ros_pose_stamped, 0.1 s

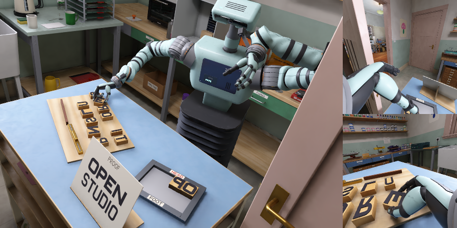R 348 -496 28, 74 29 -61, 37 -93 0, 25, tips 13 13 104, 13 65 106, 6 37 61. L 458 120 412, 52 -51 -69, -76 -64 -10, 81, tips 13 10 103, 18 -89 104, 3 -89 105. Base. Camera 1278 261 771, -78 -31 -55, -45 88 15
right_pose: {position: {x: 0.3476, y: -0.4956, z: 0.0278}, orientation: {x: -0.881, y: -0.169, z: -0.433, w: 0.084}}
right_gripper: {position: 0.0251}
right_thumb: {thumb_x: 0.0130, thumb_y: 0.0131, thumb_z: 0.1045}
right_index: {index_x: 0.0129, index_y: 0.0652, index_z: 0.1055}
right_middle: {middle_x: 0.0056, middle_y: 0.0366, middle_z: 0.0607}
left_pose: {position: {x: 0.4584, y: 0.1197, z: 0.4123}, orientation: {x: 0.824, y: -0.407, z: 0.375, w: 0.125}}
left_gripper: {position: 0.0806}
left_thumb: {thumb_x: 0.0126, thumb_y: 0.0103, thumb_z: 0.1033}
left_index: {index_x: 0.0178, index_y: -0.0890, index_z: 0.1043}
left_middle: {middle_x: 0.0034, middle_y: -0.0895, middle_z: 0.1053}
base: {forward: 0.0000, left: 0.0000, turn_left: 0.000}

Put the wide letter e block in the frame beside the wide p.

right_pose: {position: {x: 0.3479, y: -0.4955, z: 0.0291}, orientation: {x: -0.881, y: -0.169, z: -0.433, w: 0.084}}
right_gripper: {position: 0.0101}
right_thumb: {thumb_x: 0.0130, thumb_y: 0.0281, thumb_z: 0.1015}
right_index: {index_x: 0.0139, index_y: 0.0502, index_z: 0.1025}
right_middle: {middle_x: 0.0056, middle_y: 0.0366, middle_z: 0.0577}
left_pose: {position: {x: 0.4580, y: 0.1197, z: 0.4126}, orientation: {x: 0.824, y: -0.407, z: 0.375, w: 0.125}}
